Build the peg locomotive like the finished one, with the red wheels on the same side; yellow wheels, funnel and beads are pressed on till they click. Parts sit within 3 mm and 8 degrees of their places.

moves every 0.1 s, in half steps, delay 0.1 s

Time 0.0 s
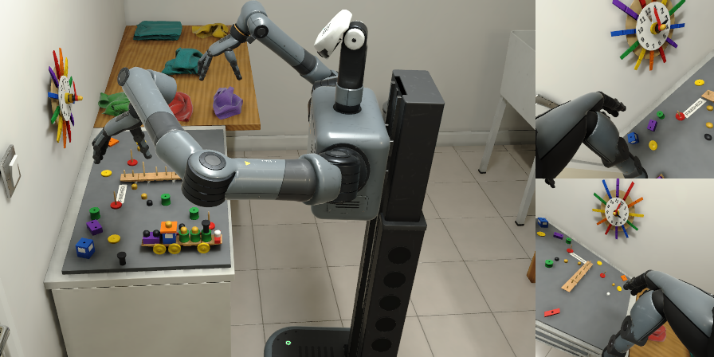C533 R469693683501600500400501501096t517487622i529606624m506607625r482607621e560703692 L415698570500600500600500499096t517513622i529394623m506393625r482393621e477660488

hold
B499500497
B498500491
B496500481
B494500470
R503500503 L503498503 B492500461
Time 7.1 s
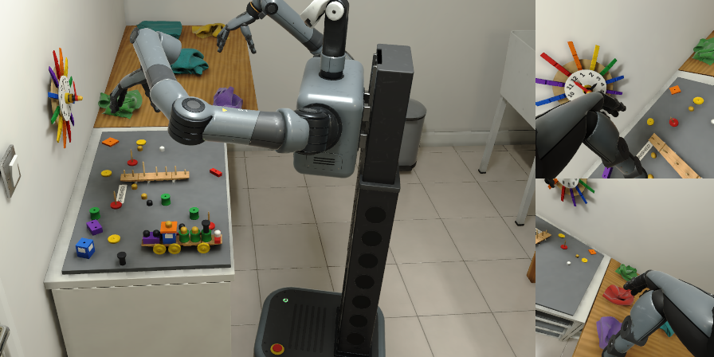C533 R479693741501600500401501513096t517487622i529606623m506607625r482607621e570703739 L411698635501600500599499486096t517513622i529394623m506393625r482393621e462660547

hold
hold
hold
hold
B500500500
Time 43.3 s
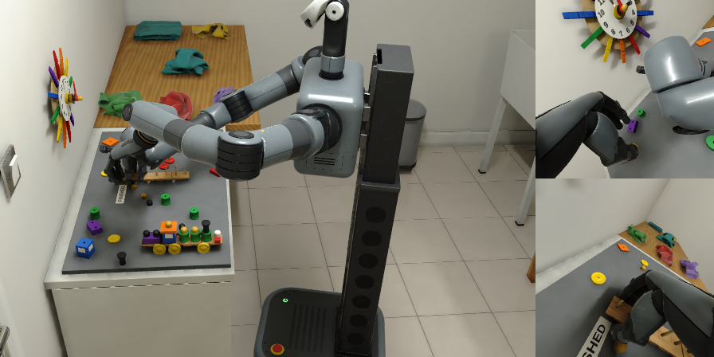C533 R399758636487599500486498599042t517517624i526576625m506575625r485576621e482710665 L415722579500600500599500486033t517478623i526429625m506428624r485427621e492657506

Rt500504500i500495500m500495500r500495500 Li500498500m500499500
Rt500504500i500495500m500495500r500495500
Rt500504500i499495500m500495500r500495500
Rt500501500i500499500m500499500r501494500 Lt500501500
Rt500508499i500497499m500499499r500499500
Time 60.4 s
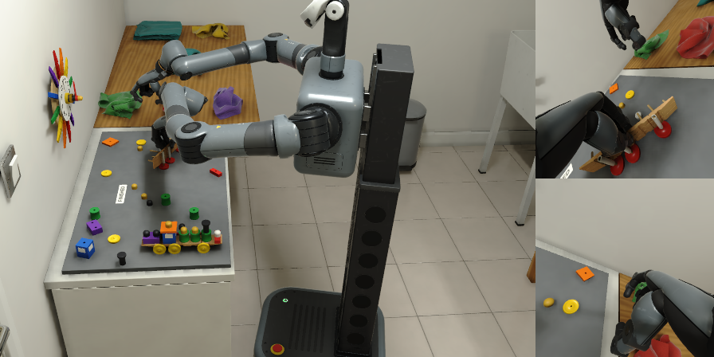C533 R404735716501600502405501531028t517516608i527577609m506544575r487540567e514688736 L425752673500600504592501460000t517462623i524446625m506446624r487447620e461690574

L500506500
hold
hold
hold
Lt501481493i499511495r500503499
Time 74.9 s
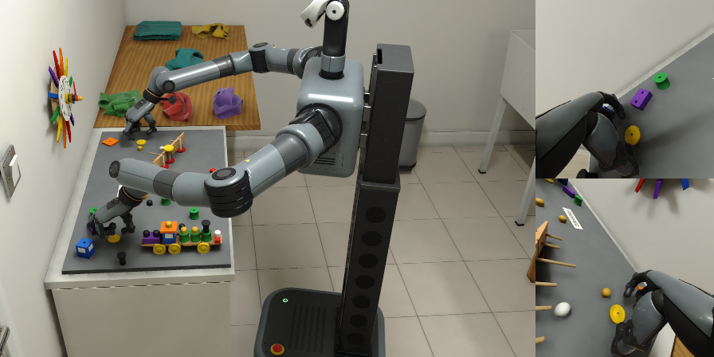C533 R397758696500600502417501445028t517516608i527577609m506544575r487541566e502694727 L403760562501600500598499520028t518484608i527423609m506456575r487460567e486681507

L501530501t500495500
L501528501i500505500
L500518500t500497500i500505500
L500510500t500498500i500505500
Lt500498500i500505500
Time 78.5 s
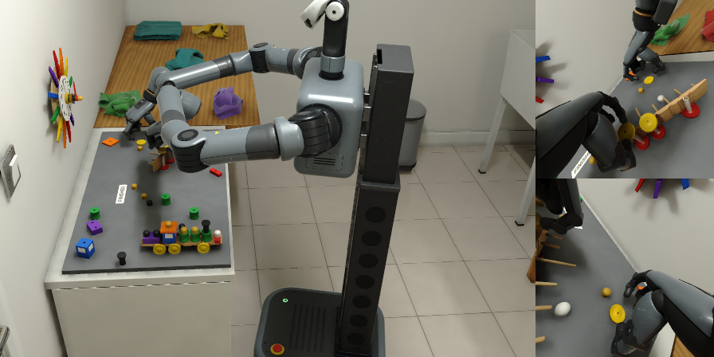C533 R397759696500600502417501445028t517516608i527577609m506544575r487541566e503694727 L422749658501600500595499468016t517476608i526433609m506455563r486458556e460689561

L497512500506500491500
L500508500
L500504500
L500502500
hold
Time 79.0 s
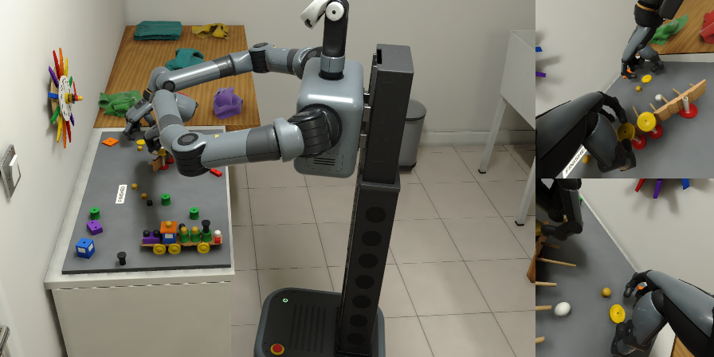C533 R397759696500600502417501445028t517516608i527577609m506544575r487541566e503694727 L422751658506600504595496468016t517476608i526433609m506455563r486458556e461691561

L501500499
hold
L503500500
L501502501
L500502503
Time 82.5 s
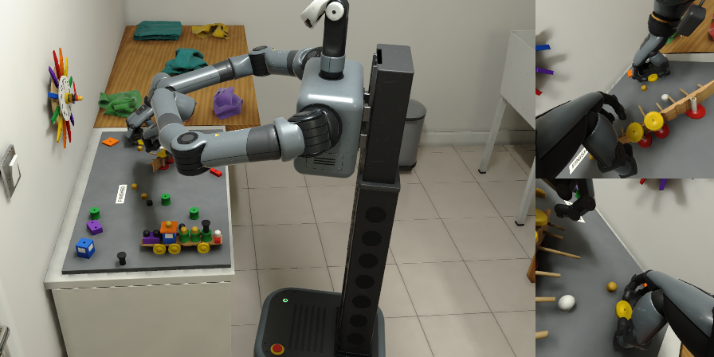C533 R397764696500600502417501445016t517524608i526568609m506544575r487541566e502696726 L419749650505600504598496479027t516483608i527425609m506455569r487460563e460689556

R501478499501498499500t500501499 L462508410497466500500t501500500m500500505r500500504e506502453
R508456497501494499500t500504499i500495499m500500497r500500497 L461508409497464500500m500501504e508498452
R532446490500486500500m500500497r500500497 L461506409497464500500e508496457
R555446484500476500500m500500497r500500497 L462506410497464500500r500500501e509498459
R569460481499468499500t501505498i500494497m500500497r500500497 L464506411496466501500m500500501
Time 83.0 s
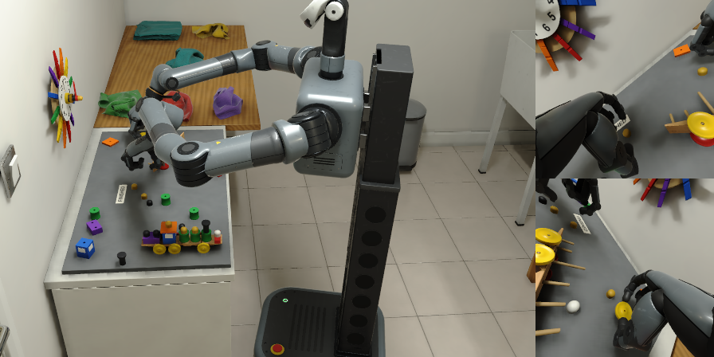C533 R404753694500600503423502436016t517523608i526567610m506544570r487541561e507691731 L409751627504600504599496510026t517483608i527425609m506456574r487460566e463688544

R575474478499466499500t501506498i499493497m500500497r500500497e541478529 L462508410496466501500
R576480476499464499500t501507498i499492497m500500497e541476526 L461508409497464500500
R577482475499464499500i499491496m500500497r500501498e537480522 L461508409499464501500
R577482475499464499500t501509497i499490496m500500497e537484519 L462508410499464501500
R573484476499466499500t502510496i499489495m500501498r500501499e534482517 L462506410496464501500
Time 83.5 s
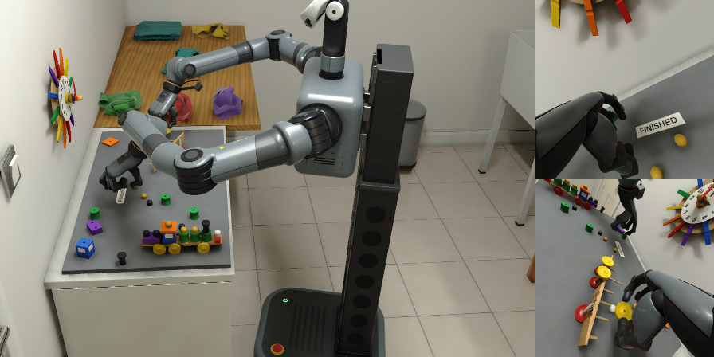C533 R426747688500600502450501413015t516524608i526567610m506544565r487542558e519685738 L398753599502600502589497546026t517483608i527425609m506456575r487460567e466687535

R552496484499474499500t502511496r500501499 L462506410496466501500
R532510490500484497500i499488495m500501499r500501499 L462508410497466500500
R514510494t502509497i499489496 L462508413497466500500
R504504499t502506498i499492497 L464508420499468501500
Rt502505498i500494497 L475514445499478501500
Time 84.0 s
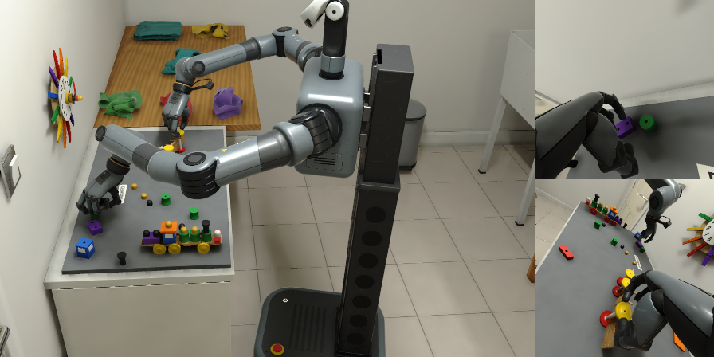C533 R433748686501600502459502409016t517524608i526567610m506545563r486543557e522684740 L388755576501600501571499571026t517483608i527425609m506456575r487460567e468687531

L488518469499488501500
R500500500 L496514487
hold
hold
hold
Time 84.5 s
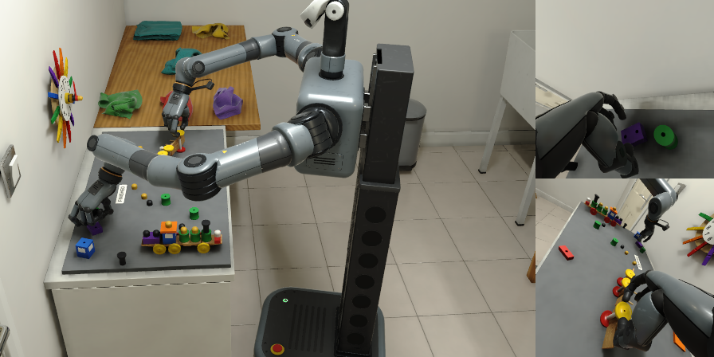C533 R433748686501600502459502409016t517524608i526567610m506545563r486543557e522684740 L387758573501600500568499573026t517483608i527425609m506456575r487460567e468688531

R500504497499498499500
R500508494497498494500
R500508494
R501508499
R501508501
R500508500
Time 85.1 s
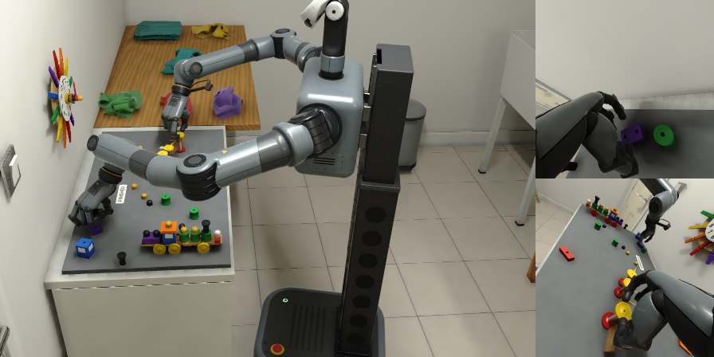C533 R433750685503600500460502408016t517524608i526567610m506545563r486543557e521686739 L387758573501600500569500573026t517483608i527425609m506456575r487460567e468688531

hold
hold
R500500500
R501500499
R503500500
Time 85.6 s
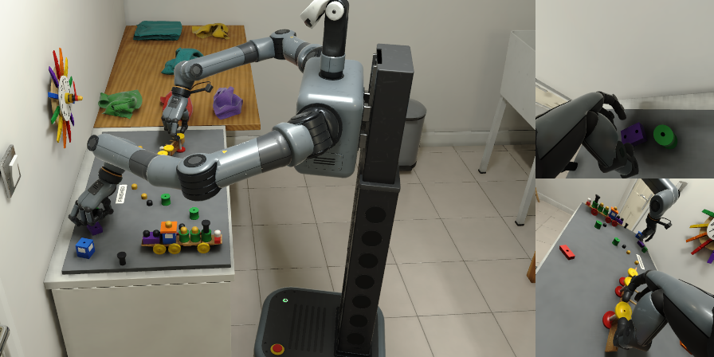C533 R433751685503600500460502408016t517524608i526567610m506545563r486543557e520686739 L387757573501600500569500573026t517483608i527425609m506456575r487460567e468688531

hold
R500500503
hold
R499504501
R499506499
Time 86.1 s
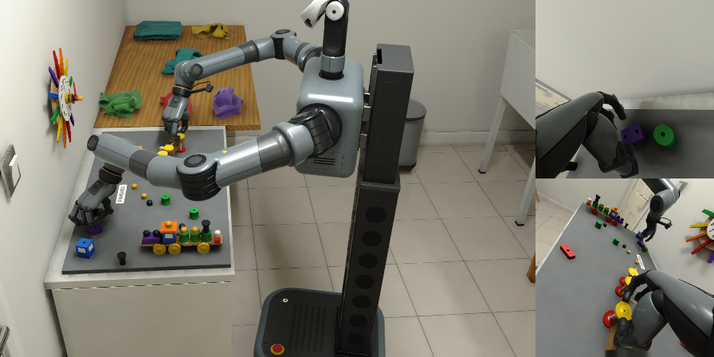C533 R433751686503600500460502408016t517524608i526567610m506545563r486543557e520686739 L387757573501600500569500573026t517483608i527425609m506456575r487460567e468688531

hold
hold
hold
R501508499t501509497i499490495m500500501r500500501
R500514500t502514495i499485493
R500522500t502517494i499482491
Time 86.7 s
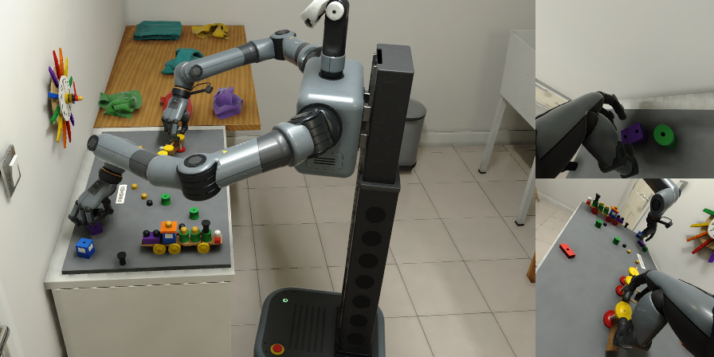C533 R433752685503600500460502408016t517524608i526567609m506545564r486543557e520687739 L388757573500600500569500573026t517483608i527425609m506456575r487460567e468688531

R500530500t503521492i498479489r500500499
R501536501t503524490i498477487m500500499
R501540501t504526489i498474485
Rt505529487i498472482 L494504503
Rt505531486i497471481 L493504502499498499500
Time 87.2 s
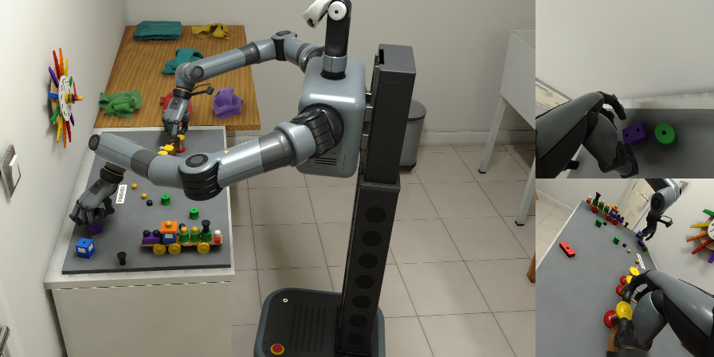C533 R433752685501600500460501408016t516523607i526567609m506545564r486543557e520687739 L388757573500600500569500573026t517483608i527425609m506456575r487460567e468688531

R499530501
R500518500t506532485i498470480
R500508500
R499502501
R499500501 L499500501
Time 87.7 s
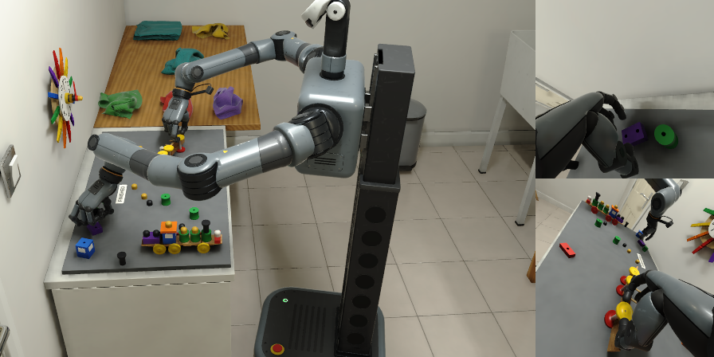C533 R433752685503600501460502408016t515524608i526567609m506545563r486543557e520687739 L387757573501600500568500573026t517483608i527425609m506456575r487460567e468688531

hold
hold
Rt508528485i498472481
R501502499t508529485
R506500497503500508500t508525488i498474484
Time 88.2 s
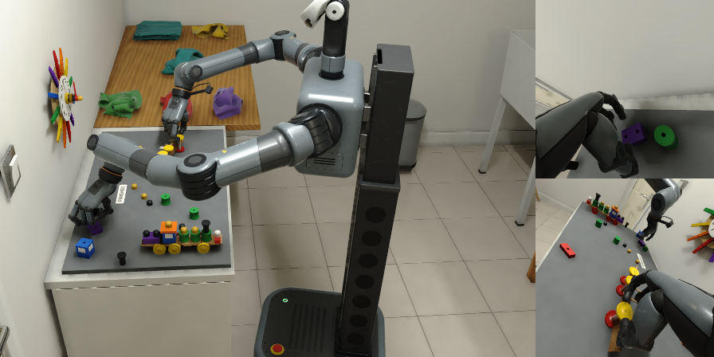C533 R433752685503600501460502408015t513525608i526567610m506545563r486543557e520687739 L387757573501600500568500573026t517483608i527425609m506456575r487460567e468688531

R508500497506500517500t507521491i498478487m500500499r500501499
R513500496507500521500t507516493i498481490
R516500496509502525500t507514494i499483492
R518500496509502528500t506513494i499485492
R520502494510500530500t505512495i499486493m500500501
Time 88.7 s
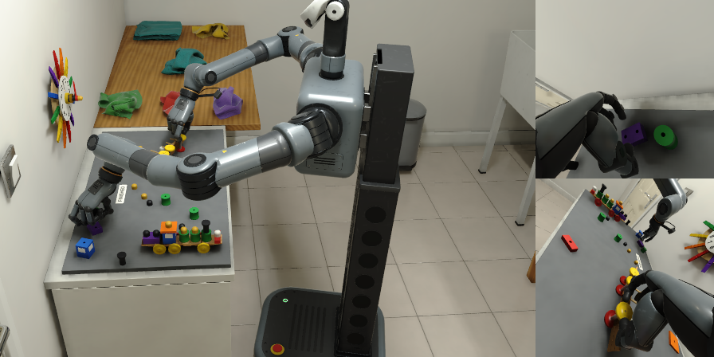C533 R436751685480598508459499409015t516524608i526567610m506545563r486544556e529683742 L387757573501600500568500573026t517483608i527425609m506456575r487460567e468688531

R520504494512500531500t504511495
R521504493512500534500t503511496r500499501
R518504493509498528500t503510496i499487494
R514506494507498521500
R510506496506500520500t502508497i499489495
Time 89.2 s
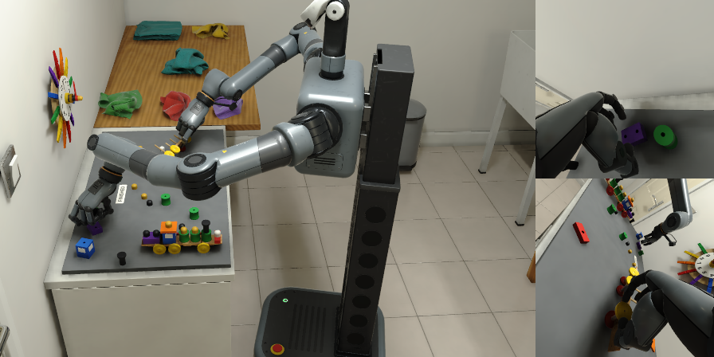C533 R439751683455588516460496408016t516524608i526567610m506545563r486543557e540682744 L387757573501600500568500573026t517483608i527425609m506456575r487460567e468688532

R511506497506500520500t502509496i499488494
R514508494509500523500t502510496
R518510493512500528500e545550497
R520512494510500530500
R518514493507500527500
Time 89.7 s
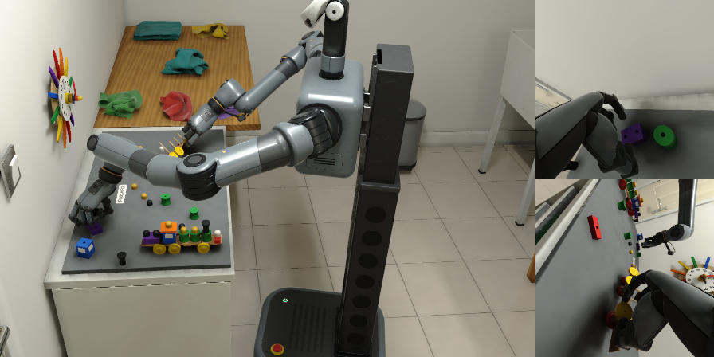C533 R442753682438575522461494408016t516524608i526567610m506545563r486543557e550692744 L387757573501600500568500573026t517483608i527425609m506456575r487460567e468688531

R517516494507500524500
R516516496507500521500
R513516496506500517500
R511516497504502513500t502508497i499490495
R510516498504502510500t502505498i499492496
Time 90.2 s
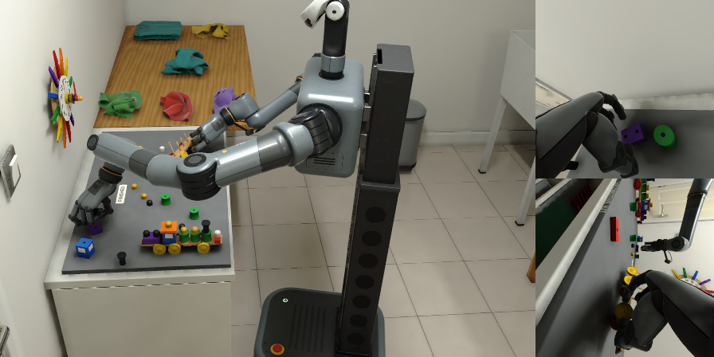C533 R446756681426562526462492408015t516524608i526567610m506545563r486543557e563709738 L387757573501600500568500573026t517483608i527425609m506456575r487460567e468688531

R508516497504500507500t502504499i499493497
R508514497503500506500
R506512497501500504500
R504512499500500503500t501504498m500500501
R503510497500500503500
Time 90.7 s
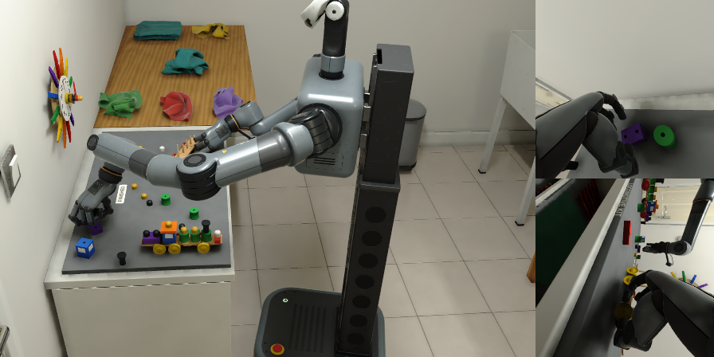C533 R447760680423557527462492408016t517524608i526566610m506545564r486543557e568715733 L387757573501600500568500573026t517483608i527425609m506456575r487460567e468688532

hold
Rt501505498
Rt502506497i500492496m500500499
R501504501t502507497i499491496
Rt502508497i499490495
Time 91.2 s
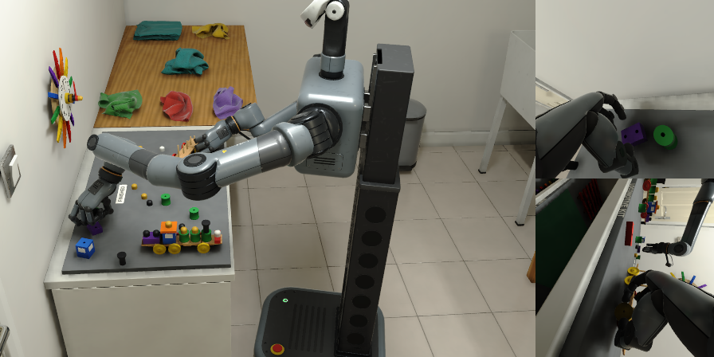C533 R448760680422556527462492408015t515524608i526567610m506545564r486543557e569716732 L387757573501600500568500573026t517483608i527425609m506456575r487460567e468688532

R501504501500500500500t501505498i499494497 L500506500t500495500i499504500
Rt500501500i500499500m500500501 L500520500501502499500i499505500
Rt500499500i500501500 L500528500t500495500
Rt500498500i500502500 L500524500i499505500
Rt500497500i500503500 L500516500t500498500i499505500
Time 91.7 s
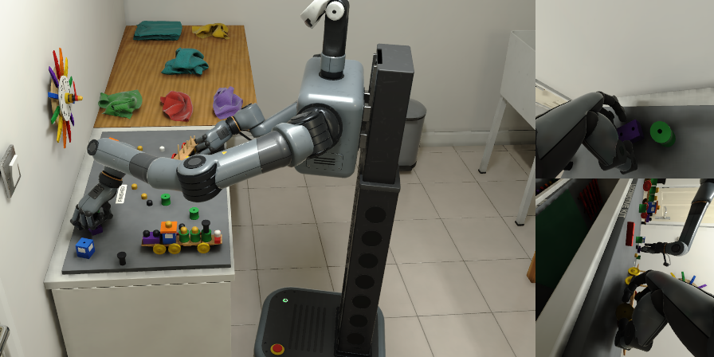C533 R448760680422556527462492408017t515523608i526567610m506545564r486543557e569717732 L387762573501600500569499573018t517478608i526430609m506456575r487460567e468690532

Rt501494500i501507500m500499504r500499504 Lt500498500i500505500
R503498497i501507499m500500506r500498506 Lt500497500i500505500
R510492496t502497499m500500506r500498507 Lt500500499i500501499
R517488494m500500506r500499505 Lt501497498i500504498m500500498r500500498
R523482491t501500500r500500504 Lt501493497i499507496m500500497r500500497
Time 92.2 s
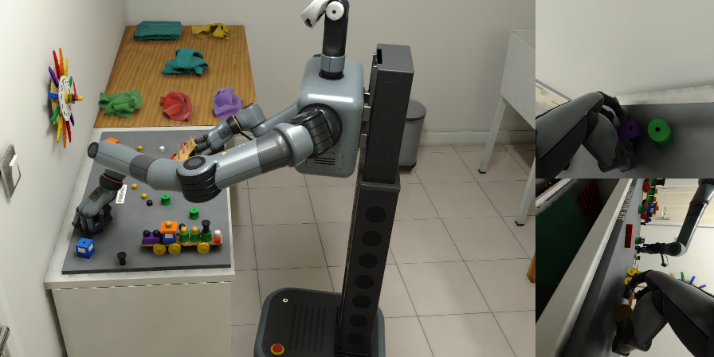C533 R450758679422556527462492408026t517518607i527575609m506544572r487540564e571716732 L387763573501600500569499573014t517476607i526434608m506456574r487460566e468690532

R523480494499500496500m500499503 L501492501t501492498
R514480508494502486500 L503472503t501491498i499510497m500500497r500500497
R503482520490504476500m500500501r500500501 L509454514500504500500t501492498m500500497r500500497
R499482524487504470500 L522448538500514500500i499510496m500500497r500500497
R500480525485506469500 L535454559500522500500m500500497r500500497
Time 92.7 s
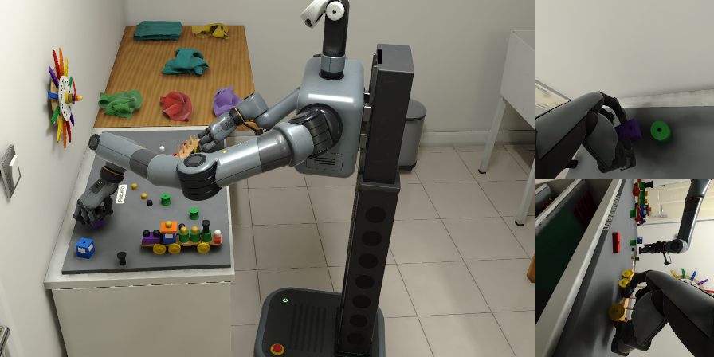C533 R453754682433570525459492409026t517518608i527575609m506544575r487540567e566699741 L390755577501600500572499569013t517475608i526435609m506456570r487460561e468686531

R500478525485506469500 L548472574500526500500e499496501
R499480527487506468500 L552486581500528500500m500500497r500499497e496506510
R499480527487506468500 L552492584500530500500
R499480530485508469500 L551492586500530500500m500500497r500499498
R498480534486510472500 L551492583500530500500
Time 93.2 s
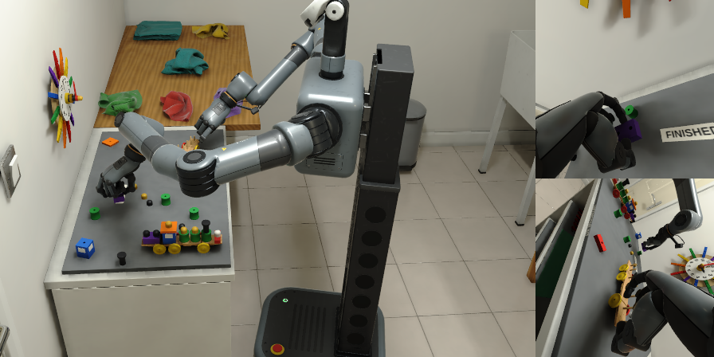C533 R454749691460590517450495413026t517518608i527575609m506544575r487540567e554669744 L404749602501600500589499545013t517475608i526435609m506456565r487459557e466686533

R500480534487514473500 L550492580500530500500
R503478531487518473500 L551492583501530499500m500499499r500499499
R503478528484520473500 L552490584501530499500
R502478530484524476500 L552490584500530500500
R503480531487526482500 L552492584500530500500
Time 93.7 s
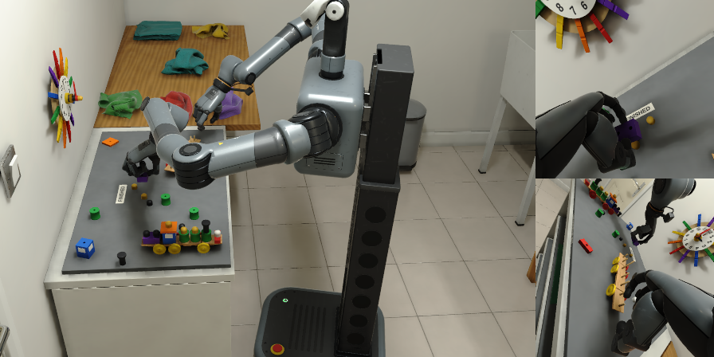C533 R455745698483598510437497423026t517518608i527575609m506544575r487540567e552659742 L417747623501600500598499521014t517475608i526435609m506455564r486458556e463686542

R502480530489530486500 L553490586500530500500
R502480530490532487500 L552492584501530499500e491508547
R503482528491532492500 L548492580501528499500e492506545
R503482525494534494500 L542496569500524500500e495508540
R505484524494534494500 L529506545501516501500e498506528
